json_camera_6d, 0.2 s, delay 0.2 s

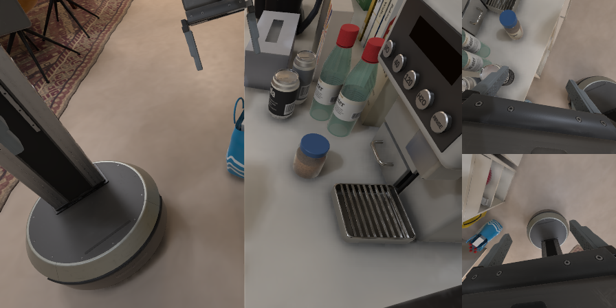R -273 19 231, 2 62 78, -73 54 -41, 110. L -7 -198 503, 26 90 35, -97 25 6, 110. Camera 617, -2 -62 -78
{"right": {"position": [-0.273, 0.019, 0.231], "rotation": [0.683, 0.563, -0.465, -0.730, 0.543, -0.415], "gripper": 0.110}, "left": {"position": [-0.007, -0.198, 0.503], "rotation": [0.032, 0.358, -0.933, -0.966, 0.250, 0.063], "gripper": 0.110}}

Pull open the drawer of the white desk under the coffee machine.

{"right": {"position": [-0.273, 0.019, 0.231], "rotation": [0.683, 0.563, -0.465, -0.730, 0.544, -0.414], "gripper": 0.110}, "left": {"position": [-0.001, -0.180, 0.505], "rotation": [-0.001, 0.325, -0.946, -0.957, 0.274, 0.095], "gripper": 0.110}}
